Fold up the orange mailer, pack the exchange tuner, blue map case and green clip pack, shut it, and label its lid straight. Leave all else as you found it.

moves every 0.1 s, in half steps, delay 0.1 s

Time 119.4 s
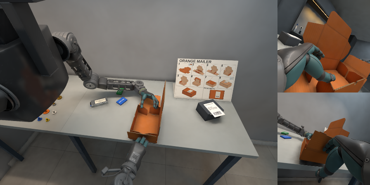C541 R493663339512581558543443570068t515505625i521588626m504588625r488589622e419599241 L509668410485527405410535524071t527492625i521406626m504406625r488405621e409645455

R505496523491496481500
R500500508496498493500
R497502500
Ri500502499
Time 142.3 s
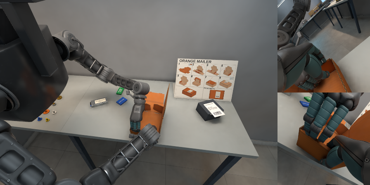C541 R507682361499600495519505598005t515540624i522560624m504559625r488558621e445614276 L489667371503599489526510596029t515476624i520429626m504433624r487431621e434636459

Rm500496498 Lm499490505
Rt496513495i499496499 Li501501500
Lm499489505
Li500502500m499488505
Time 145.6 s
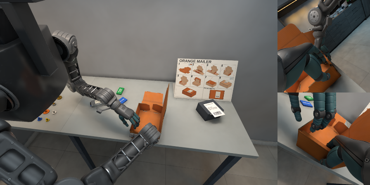C541 R507682361498600494519507598005t514540624i521560624m503559625r488559621e446613276 L483665371527595486416531544042t515482624i521425626m504424625r487425622e383646448

hold
Rt500513495
hold
L501500499
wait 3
L504508496500494500500e503502494
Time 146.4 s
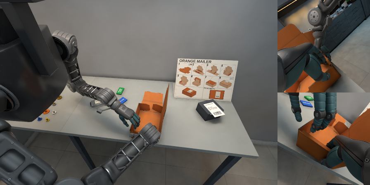C541 R507682361498600494519507598005t514540624i521560624m503559625r488559621e446613276 L483665371527595486416531544042t515482624i521425626m504424625r487425622e383646448

L510512490500492500500e509504489
L513512491500494500500e517504495
L514508495e521502505
L513508496e518502505
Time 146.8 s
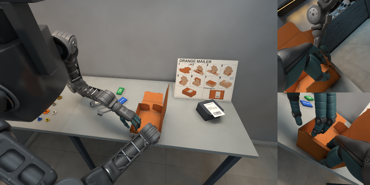C541 R507682361498600494519507598005t514540624i521560624m503559625r488559621e446613276 L485667370527595487414531541042t515482624i521425626m504424625r487425622e385647446

L513508496
L507514499
L504522502
L501528501t501497500i500498500
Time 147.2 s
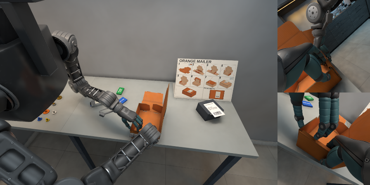C541 R507682361498600494519507598005t514540624i521560624m503559625r488559621e446613276 L487668369528595486414532540044t514484625i521426625m504424625r487425622e387647447

L501534501t501496500
L500534503t501497500i500499501r500503500
Lt501492499i500502501m500502500r500506500
Lt501486498i500505501m500504499r500505500
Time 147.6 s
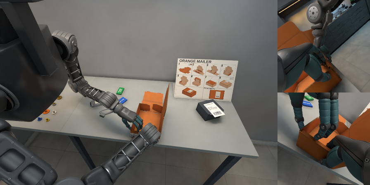C541 R507682361498600494519507598005t514540624i521560624m503559625r488559621e446613276 L487668369530594484415534540043t515484625i521427624m504424625r487425622e387646447

L499532501t501485497i500506500m500504499
Lt500491498i500504500m500502499
Lt500494499i500504501m500501500r500502500
R500500500 Lt500496500i500503501
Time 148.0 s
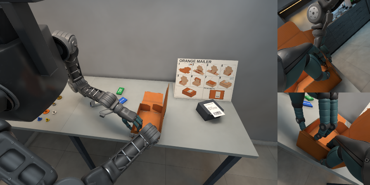C541 R507682361498600494519507598005t514540624i521560624m503559625r488559621e446613276 L487669369531594484415534540036t515479624i521428624m504428624r487431621e386647447

L499528501t500498500m500499501
L497512503t500498500i500502501
Rt501513495m501495498 L496494504t501494499i500504501m500501500
L495466510504502504500t502481495i500512498m500505498
L502446523503506503500t503469489i500520495m500509497
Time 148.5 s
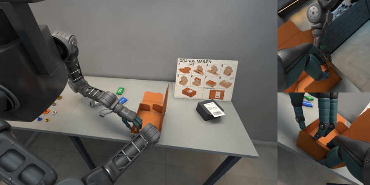C541 R507682361498600494519507598005t514540624i521560624m503559625r488559621e446613276 L487668369529595486414532540035t515478624i521427625m504428625r487432621e387647447

L519456550500518506500t504464485i500521493m501512497r500501500
L535480574498530507500i499516495m501511498r500505500
L545492589497536508500t497516509i500495504m500500503
L545496589497538508500t498517509m499498503r500505500
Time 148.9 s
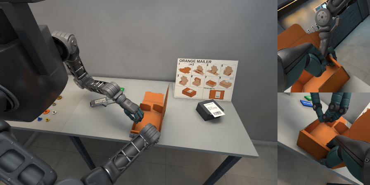C541 R507682360498600494519507598005t515540624i521560624m504560625r488559621e446613276 L490660378524596483419529551000t517449615i521443622m505440622r487433622e396644460

L543496585495538510500i501498502m499499503r500504500
L541496577497534508500t501491497i500507498m500504499
L525496545497518506500t500500501i500501500m500499500
L507500510497506503500t500503501m500501500
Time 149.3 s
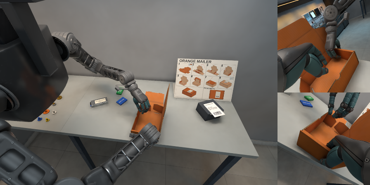C541 R507682361498600494519507598005t515540624i521561624m504560625r488559621e446613276 L500659397512596476435526572002t516459622i521443624m504441624r487439622e413628486

L495504494m500500501
hold
hold
L500500500
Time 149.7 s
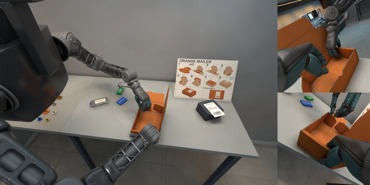C541 R507682361498600494519507598005t515540624i521561624m504560625r488559621e446613277 L500660397511596475435526572010t515466624i521440625m504441625r487440621e413628486

L500500500
R499500501 L501500501
hold
hold
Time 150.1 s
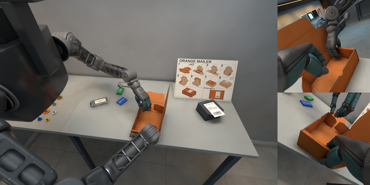C541 R507682361498600494519507598005t515540624i521561624m504560625r488559621e446613277 L500659397511596475435526572010t515466624i521440625m504441625r487440621e413628486

hold
Rt500506498i500497499m500497499 L527504529500514500500
Rt500499500i500499500m500499500r500499500 L554506559501528499500
Rt500498500i500502500m500502500r500502500 L573502576500534497500e555470515
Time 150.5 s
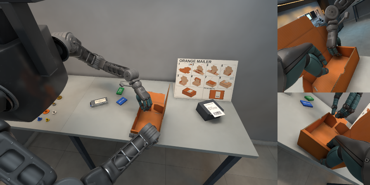C541 R506682361497600494519507598006t515540624i521561624m504560625r488559621e446613277 L503660401509596475440525576010t515466624i521440625m504441625r487440621e414626487

Rt500496500i500504500m500505500r500505500 L571502574499534499500e551486493
R499498499t500488500i500511501m500510500r500510500 L567504569499534499500
R500498500t500487500i500512501 L567504569500534497500
Ri500506501m500504500 L567504569500534497500
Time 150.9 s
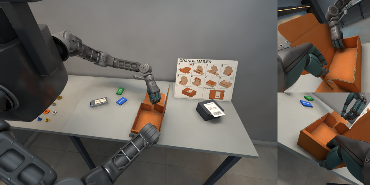C541 R507682361498600494519507598021t515532624i521568625m504567625r488566621e446613277 L518661416503596472461527588010t515466624i521440625m504441625r487440621e426621487

Ri500498500r500502500 L563504565499532499500
L540502540500520500500
hold
L499504501
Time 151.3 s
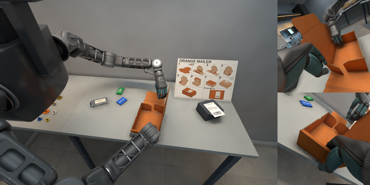C541 R507682361498600494519507598029t515525624i521569625m504569625r488569621e446613277 L528661426499596471479528594010t515466624i521440625m504441625r487440621e440619480

hold
R500492500
R500454500
R499418501500502500500 L500502500
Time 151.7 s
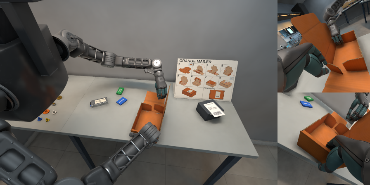C541 R506678361498600494519507598029t515525624i521569625m504569625r488569621e446612275 L528662426499596472478527594010t515466624i521440625m504441625r487440621e440619480

R497414508500510500500
R494436517503522500500
R493466525504530502500 L500502500
R493488528504534502500
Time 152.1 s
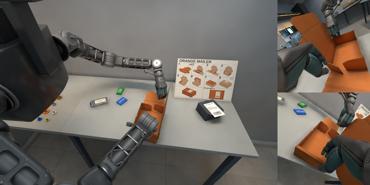C541 R506664364497600496532505595029t515525624i521569625m504569625r488569621e447608272 L528662426499596472478527594010t515466624i521440625m504441625r487440621e440619480

R495500530506536500500
R493502531506536500500 L501500501499502499500
R493504528506536500500 L500502500
R495506530504538502500e495516513 L500504500
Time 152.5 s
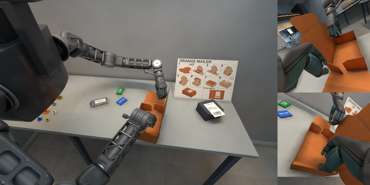C541 R504665370496600500555502583029t515525624i521569625m504569625r488569621e445611274 L528662426499596471479528594010t515466624i521440625m504441625r487440621e440619480

R495512530504538502500 L500506500
R493522531504536502500 L500512500
R493548534503534500500 L499518499
R496570534503530500500 L499524499
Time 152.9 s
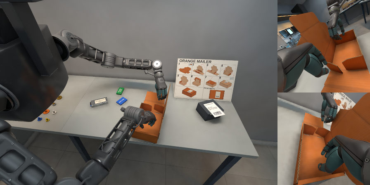C541 R503670377495600504575501566029t515525624i521569625m504569625r488569621e444617279 L528665426499596471479528594010t515466624i521440625m504441625r487440621e440620479

R497578530501522499500 L499526499
R498570521501516499500 L499528499
R497554511 L499528496
R496536504 L496526493501498501500
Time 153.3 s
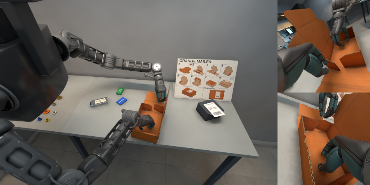C541 R503684382496600506583500556029t515525624i521569625m504568625r488569621e440625286 L528670425499596471479528594010t515466624i521440625m504441625r487440621e440622477

R497520500t500500501 L484516482500488500500
R494518497499500501500t500501500 L470506471499478499500
Rt500508499i499497500m500501501 L465502462496470498500
Rt501515497i499493499m500498500 L472500455496466498500
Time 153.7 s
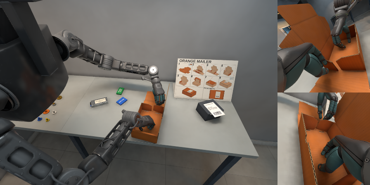C541 R503684383496600506583500556029t515524624i521569625m504567624r488569621e440625287 L524672421503596471469529591010t515466624i521440625m504441625r487440621e435624479

Rt502518496i499491498 L480500458494462497500
Rt501512497 L489500461494462497500
Rt499489503i500503501m500505502 L493502463494462497500
Ri501507502m500506503 L496502463497462497500
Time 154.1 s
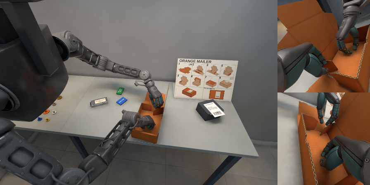C541 R504685383497600507583498556011t516537621i520562624m504565623r488569621e440625287 L522672412514594470444533576010t515466624i521440625m504441625r487440621e422627482

Ri501510502m501507503 L500504465497462497500m500499500
Rt499488502i501509502m501507503 L504504466497462497500
Rt499488502i501508501m500507503 L507504469496464496500
Rt499488502i500508502m500507504 L509504475497466497500
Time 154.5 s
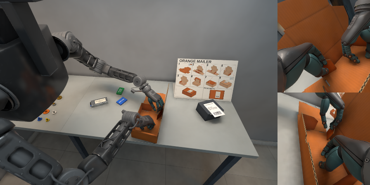C541 R504684383497600507583499556023t516530623i521568625m504567624r488569621e440625287 L523672405524593473426536557010t515466624i521440625m504441625r487440621e416634477

Rt498489501i500507501m500508503 L508504485499476499500
Rt499489502 L503502492500486500500
Rt499491501m500508503 L500502500500494500500m500498501
Rt499492501i500503500m500508503 L499502501500500500500
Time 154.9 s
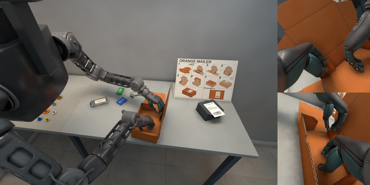C541 R503684383497600507583499556031t515524624i521573626m504568625r488569621e440625287 L524672403529593475420537547010t515466624i521440625m504441625r487440621e412639469

Ri500501500m500508503 L497502508501512501500
Ri500499500 L494500517503522503500
Ri500498500 L491498525503532503500
Ri500497500m499509504 L488498528503536503500
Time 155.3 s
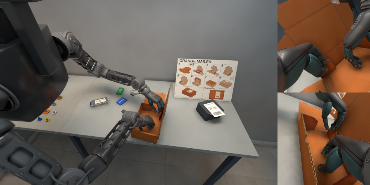C541 R504684383497600507583499556033t515523624i521573626m504568625r488569621e440625287 L523672405525593474425536556011t515466624i521440625m504440625r487440621e415635475

Rt499495501 L490498531504538504500
Rt499497501i500498500 L493500531504538504500
Rt499499501i500498500 L497500532501538504500
Rt499500501 L499500534501538504500
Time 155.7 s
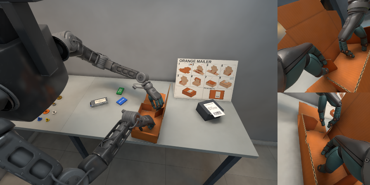C541 R504684383497600507583499556034t515521625i521570626m504569625r488569621e440625287 L522672412514594470445532577011t515466624i521440625m504439626r487440621e424624486

L504498537504540504500
Rt499501500 L508498541504536504500t500506500i500494500m500494500r500494500
Rm500507503 L507488548501522507500t500516500i500485500m500485500r500486500
Rt499502500 L498480554498506513500i500486500r500486500
